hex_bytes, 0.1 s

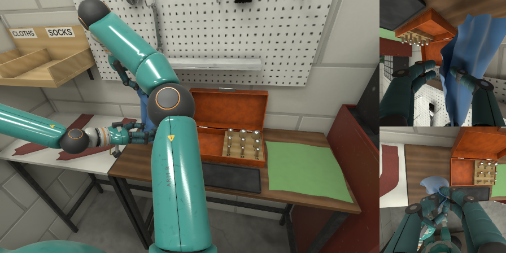R -175 276 580, 22 94 26, 97 -17 -18, 0, tips 0 -5 146, 12 3 147, -12 3 146. L -172 418 542, 74 34 58, -62 0 78, 26, tips 0 22 145, 12 -21 146, -12 -21 146. Base. Camera 596, -4 61 79, 100 7 0

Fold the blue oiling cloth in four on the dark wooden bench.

800800800800800800FF7800800800800800800800800800800800800800800800D958007F180080080E80080080E800800800800
